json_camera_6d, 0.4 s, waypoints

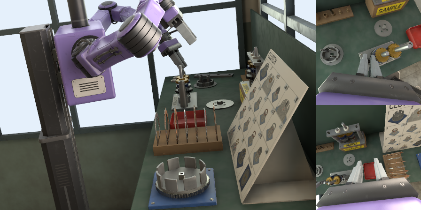R 110 -219 1344, 64 75 19, -9 32 -94, 34. L 104 -168 1737, 55 84 -5, -57 32 -76, 10. Base. Camera 1341, -13 -94 -30
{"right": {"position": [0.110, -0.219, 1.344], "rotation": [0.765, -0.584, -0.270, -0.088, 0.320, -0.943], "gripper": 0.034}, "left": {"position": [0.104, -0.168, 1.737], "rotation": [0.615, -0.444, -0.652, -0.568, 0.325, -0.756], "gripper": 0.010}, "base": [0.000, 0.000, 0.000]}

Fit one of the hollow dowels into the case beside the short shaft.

{"right": {"position": [0.113, -0.219, 1.345], "rotation": [0.767, -0.582, -0.270, -0.088, 0.320, -0.943], "gripper": 0.034}, "left": {"position": [0.105, -0.162, 1.739], "rotation": [0.626, -0.436, -0.646, -0.565, 0.318, -0.761], "gripper": 0.025}, "base": [0.000, 0.000, 0.000]}
